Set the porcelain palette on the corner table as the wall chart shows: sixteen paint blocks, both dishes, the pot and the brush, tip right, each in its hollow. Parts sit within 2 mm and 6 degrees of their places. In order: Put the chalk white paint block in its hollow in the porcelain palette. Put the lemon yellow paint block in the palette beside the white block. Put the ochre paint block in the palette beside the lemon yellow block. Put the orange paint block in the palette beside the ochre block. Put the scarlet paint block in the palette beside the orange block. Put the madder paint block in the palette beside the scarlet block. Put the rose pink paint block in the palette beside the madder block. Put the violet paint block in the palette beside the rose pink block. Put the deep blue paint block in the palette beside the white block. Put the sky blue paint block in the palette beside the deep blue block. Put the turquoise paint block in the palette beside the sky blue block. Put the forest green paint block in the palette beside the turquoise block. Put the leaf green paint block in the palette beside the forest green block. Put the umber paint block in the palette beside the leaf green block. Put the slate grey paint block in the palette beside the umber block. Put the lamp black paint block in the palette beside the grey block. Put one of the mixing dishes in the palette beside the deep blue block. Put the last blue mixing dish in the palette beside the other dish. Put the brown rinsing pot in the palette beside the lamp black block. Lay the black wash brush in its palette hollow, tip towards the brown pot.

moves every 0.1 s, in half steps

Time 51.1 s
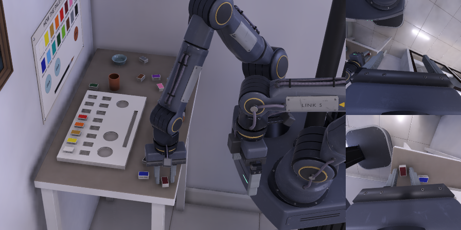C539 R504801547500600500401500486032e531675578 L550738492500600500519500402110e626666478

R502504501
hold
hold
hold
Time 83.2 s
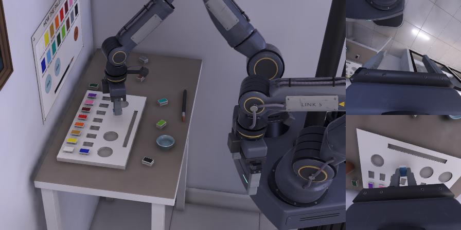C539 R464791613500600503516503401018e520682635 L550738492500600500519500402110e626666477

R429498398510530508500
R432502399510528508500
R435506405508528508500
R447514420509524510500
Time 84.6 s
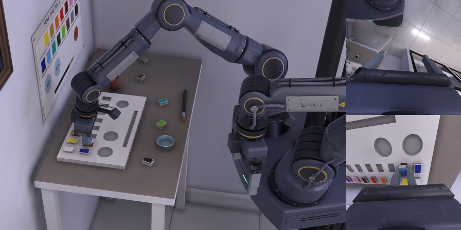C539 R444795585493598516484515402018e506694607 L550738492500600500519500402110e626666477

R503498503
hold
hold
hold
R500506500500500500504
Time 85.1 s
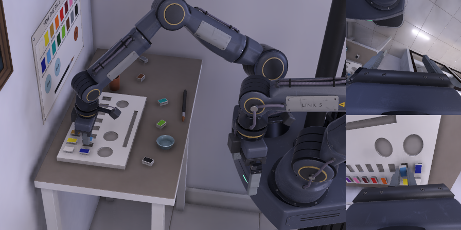C539 R445795585493598516484515402018e506694607 L550738492500600500519500402110e626666477

R500512500
R501512498498500500500
R505506497496500499500
R505502497489500497500
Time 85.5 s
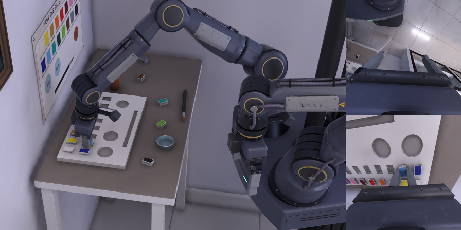C539 R445798584494599515484514402018e505695607 L550738492500600500519500402110e626666477

R504502499482500492500
R502506501477500491500
R500508502482500492514
R500504502488500495500
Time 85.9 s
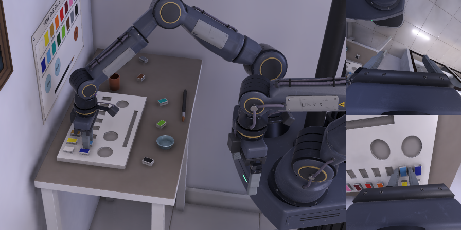C539 R445799585499600502484502401032e504698614 L550738492500600500519500402110e626666477

hold
hold
hold
hold
R502488501
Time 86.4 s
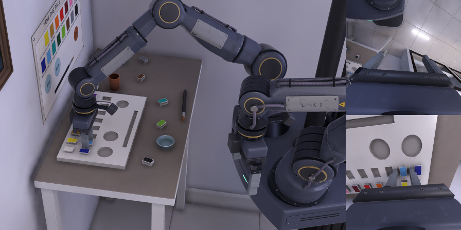C539 R444799585500600500484500401032e504698615 L550738492500600500519500402110e626666477

R505476503500498500500
R518466516500492500500
R535466535500488500500e526464537
R556476558500482500500e536456555
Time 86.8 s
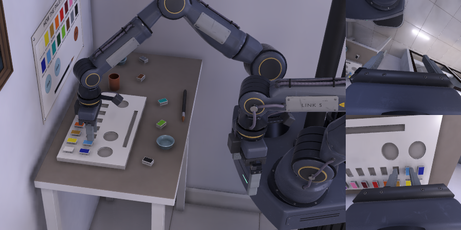C539 R449793589500600500490500400032e507693619 L550738492500600500519500402110e626666477

R572488573500480500500e544454563
R580496581500478500500
R582498581500478500500
R582498583500478500500
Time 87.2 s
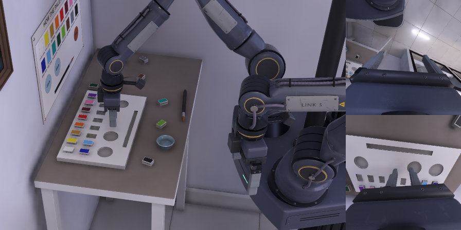C539 R465792606499600500506500400032e517683632 L550738492500600500519500402110e626666478

R583498585500478498500
R582498583500478498500
R582500583500476500500
R582500583500476500500
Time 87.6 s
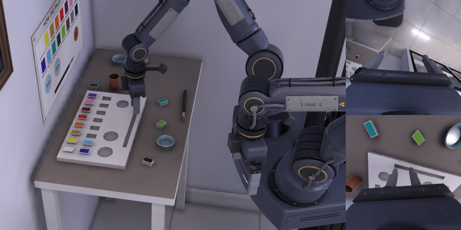C539 R482792623499600499523500403032e530676642 L550738492500600500519500402110e626666478

R582500583502478500500
R583502585502478500500
R581506579500478500500
R565514562500480498500
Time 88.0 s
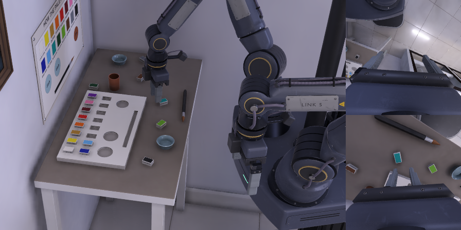C539 R498793639500600499538500407032e543671648 L550738492500600500519500402110e626666478

R546518544500484498500
R522516523502490500500
R508512508502494500500
hold
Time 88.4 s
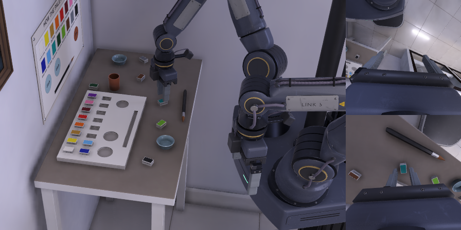C539 R502796643500600500544500410032e544672651 L550738492500600500519500402110e626666478

hold
hold
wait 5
R501514498
R501526498
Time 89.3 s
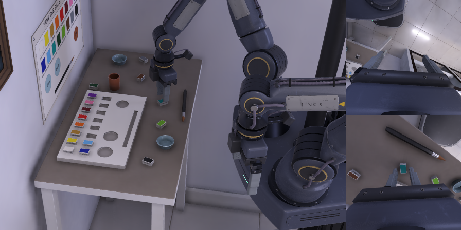C539 R502797643500600500544500410032e543673651 L550738492500600500519500402110e626666478

R500526500
R500516502500500500468
hold
hold
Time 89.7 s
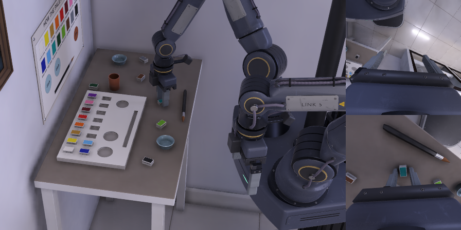C539 R502801643501600500544500410032e540675652 L550738492500600500519500402110e626666478

hold
hold
R502500500
R502498500
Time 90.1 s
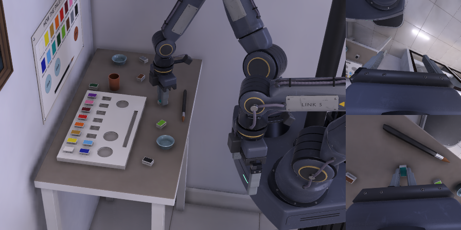C539 R502801643500600500544500410018e540675652 L550738492500600500519500402110e626666478

R502488500
R499474496500502502500
R483460482500508502500
R460456464500514500500
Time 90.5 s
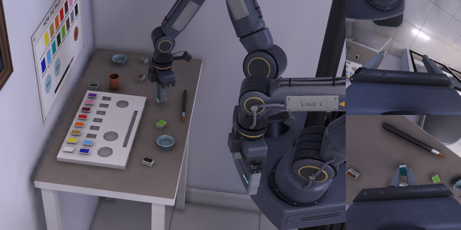C539 R500796641500600500541500409018e543672650 L550738492500600500519500402110e626666478

R437462445500520498500
R421472431498524500500e458514481
R411484421500526500500
R411492421500526502500
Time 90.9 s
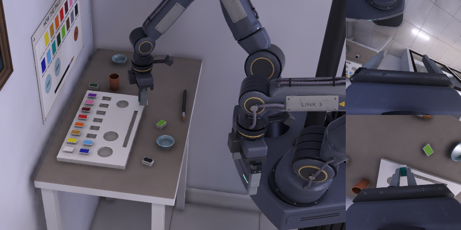C539 R483791627501600500525500403018e535674646 L550738492500600500519500402110e626666478

R408498420503526503500
R411498421507526504500
R411498423510526506500
R410498419510526508500
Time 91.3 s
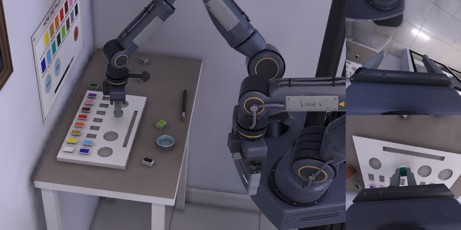C539 R464791611498600505506505400018e521680634 L550738492500600500519500402110e626666478

R409502422510526508500
R413508423510526508500
R432514441510522508500
R455518458509518510500
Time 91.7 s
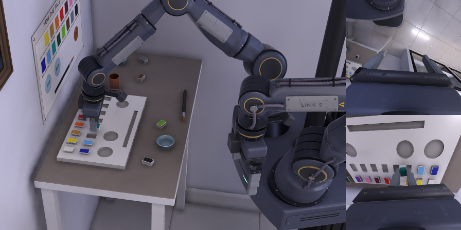C539 R448793596495599513489513401018e509689618 L550738492500600500519500402110e626666477

R477516481506512509500
R493510496503506505500
R500506502
hold
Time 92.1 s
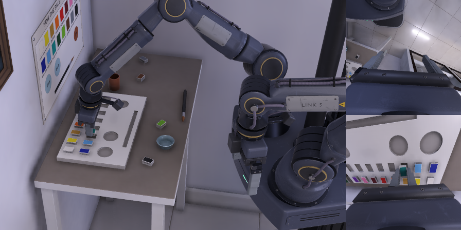C539 R446795595493598516484514402018e507692614 L550738492500600500519500402110e626666477

hold
hold
R500506502500500500504
R500512502
R501512498
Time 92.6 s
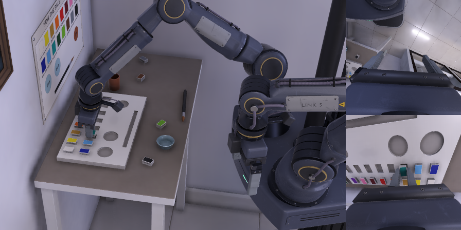C539 R446797595493598516484515402018e507693614 L550738492500600500519500402110e626666477

R505506495498500499500
R505502495488500495500
R504502499480500493500
R500504500477500491500
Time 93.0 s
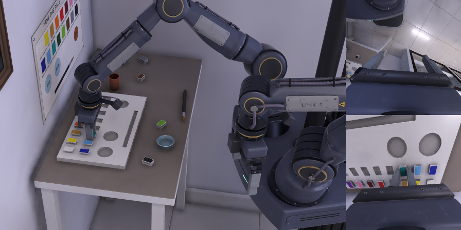C539 R446798594497600507484506401018e506694617 L550738492500600500519500402110e626666477

R500508502482500492514
R500506502488500495500
hold
hold
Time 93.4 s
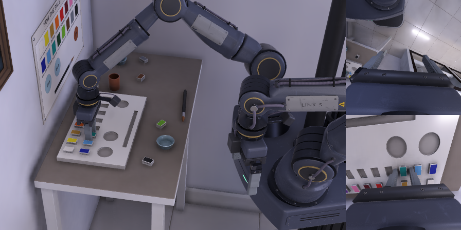C539 R446799594500600500485500401032e505697622 L550738492500600500519500402110e626666477

hold
hold
R502486500e502498508
R501474504
R500466525
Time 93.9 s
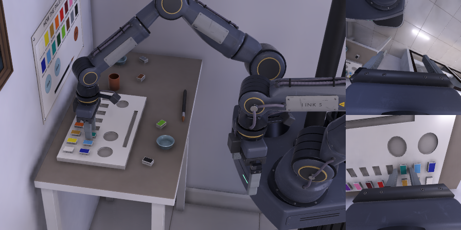C539 R446796595500600500485500401032e506696623 L550738492500600500519500402110e626666477

R499468548
R497476579
R494488600
R493496615
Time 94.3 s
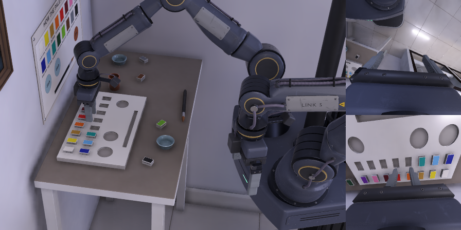C539 R445792612500600500485500401032e509693630 L550738492500600500519500402110e626666477

R492498611500498500500
R493498613
R493498613
R493498613
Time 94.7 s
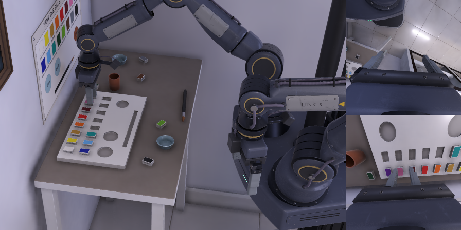C539 R443792636500600500485500401032e512695640 L550738492500600500519500402110e626666478

R494500611
R494504611
R494508611500498500500
R496514583
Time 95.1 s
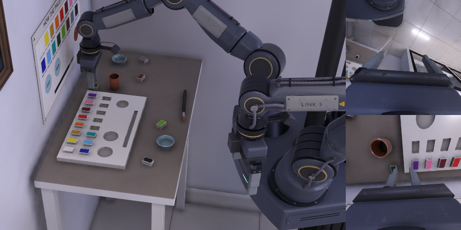C539 R441793658500600499486499401032e512701649 L550738492500600500519500402110e626666477

R496516561
R499516529
R501510512
R502506500
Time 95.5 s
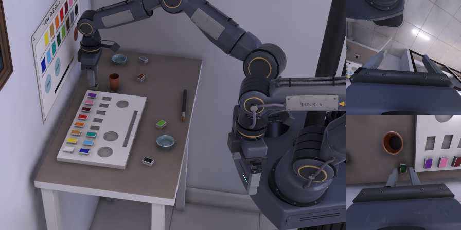C539 R441796664500600499486499401032e512706652 L550738492500600500519500402110e626666477

hold
hold
hold
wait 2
R501496498e503502503
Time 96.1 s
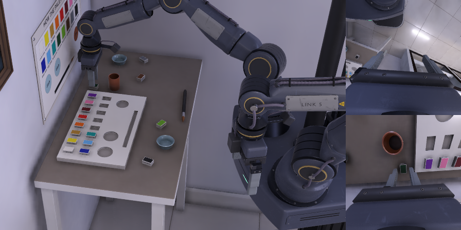C539 R441797664500600499486499401032e512706651 L550738492500600500519500402110e626666477

Re503502503
hold
hold
R504512499
R504526499
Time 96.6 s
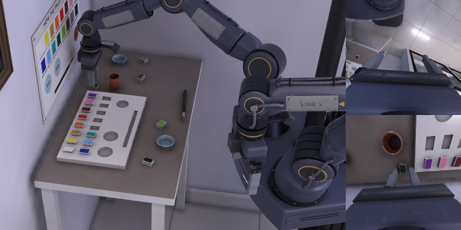C539 R441797663500600499486499401032e512707652 L550738492500600500519500402110e626666477

R504528499
R500516500500500500468
hold
R502500500
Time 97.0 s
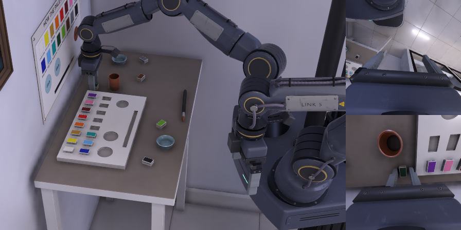C539 R441801663500600499486499401032e511709652 L550738492500600500519500402110e626666477

hold
hold
hold
R502496500
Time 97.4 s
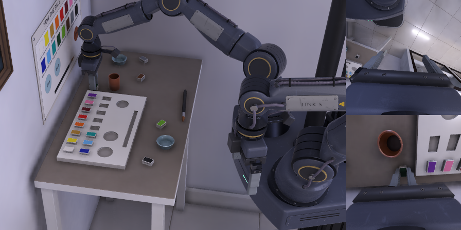C539 R441801663500600499486499401018e511709652 L550738492500600500519500402110e626666477

R502486500
R503474495
R504460474
R507454447
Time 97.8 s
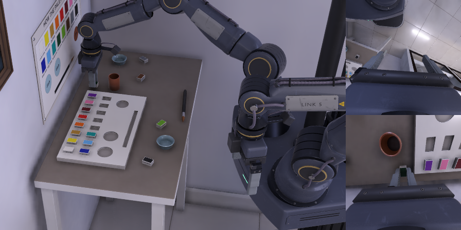C539 R441797662500600499486499401018e512706651 L550738492500600500519500402110e626666477

R510460417
R514472398502502500500
R515482385504502501500
R515490385509500504500e499464453
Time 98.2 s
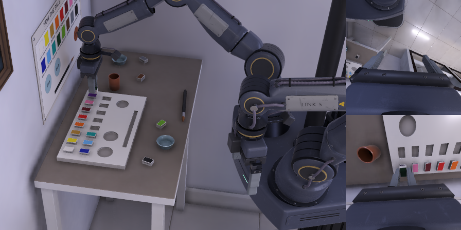C539 R443791642500600501485501401018e513696643 L550738492500600500519500402110e626666477

R515496385509500504500e498470449
R514498383509500504500
R515502385509502504500
R514506391510502506500
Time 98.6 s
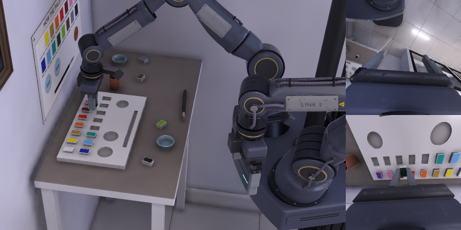C539 R446791619497600508485508401018e512690632 L550738492500600500519500402110e626666477

R513512410510500506500
R509516438510500506500
R505516470507500502500
R501512489505500503500
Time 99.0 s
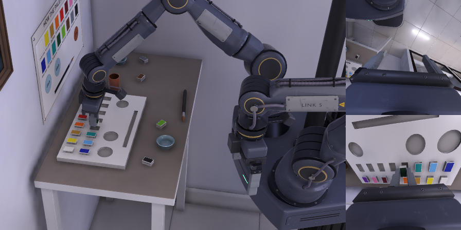C539 R448794605494599515484514402018e510690621 L550738492500600500519500402110e626666477

R502506500502500501500
R502502501
hold
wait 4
R503500503
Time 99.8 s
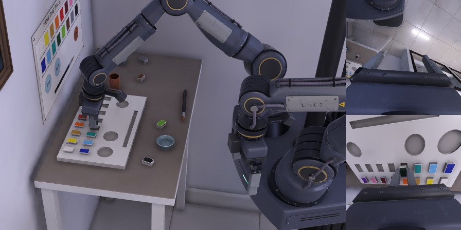C539 R448795604493599516484514402018e509690620 L550738492500600500519500402110e626666477

hold
hold
R500498500
hold
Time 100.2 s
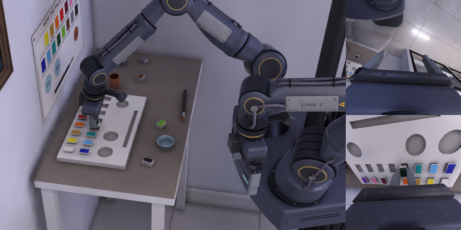C539 R448795605493598516484515402018e509690620 L550738492500600500519500402110e626666477

R502502500500500500504
R502510500
R504514499
R505508495
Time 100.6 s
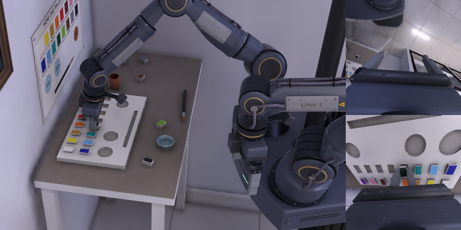C539 R448797605493598516484515402018e508691620 L550738492500600500519500402110e626666477

R505502495493500498500
R505502495484500494500
R502504500477500491500
R500506502477500491500
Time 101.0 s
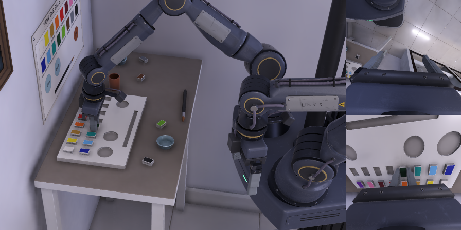C539 R448798604497600507484506401018e508693624 L550738492500600500519500402110e626666477

R500506502484500494514
R500502502493500496500
hold
hold
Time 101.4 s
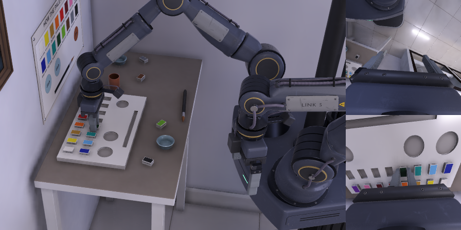C539 R448799604501600500485500401018e507695628 L550738492500600500519500402110e626666477

hold
hold
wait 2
R502486500
R508474500500498500500
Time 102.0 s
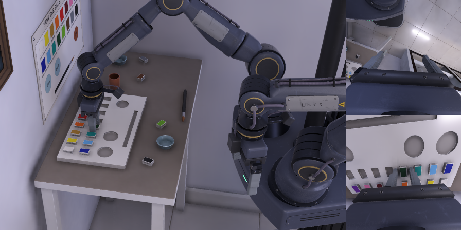C539 R448798604501600500485500401032e508695628 L550738492500600500519500402110e626666477

R534468504500482502500
R567472512500464500500e541456533
R599480517500448500500e554448544
R618488520500438500500
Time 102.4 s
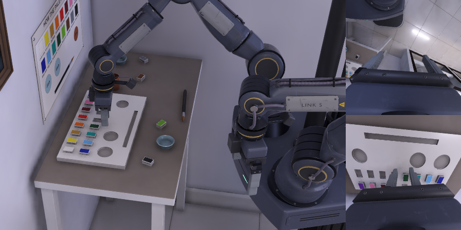C539 R460793606500600500507500400032e515686634 L550738492500600500519500402110e626666477

R629494522500434500500
R629498522500434500500
R627502520500436498500
R627506520500434498500
